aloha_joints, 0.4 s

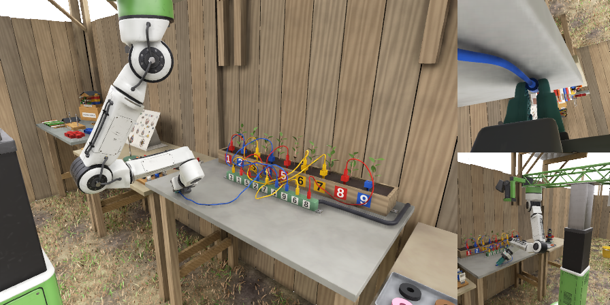R joints 28 -37 -29 125 34 -82 98, 540 225 20, 22 76 -61, -96 28 0, 12. Torso joints 571. Base. Camera -93 -712 538, 68 67 -30, 70 -72 -2
[0.496, -0.654, -0.515, 2.181, 0.592, -1.424, 1.710, 0.13, 0.571, 0.000, 0.000, 0.000]

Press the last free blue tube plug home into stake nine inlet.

[0.490, -0.660, -0.525, 2.294, 0.576, -1.505, 1.779, 0.00, 0.571, 0.000, 0.000, 0.000]
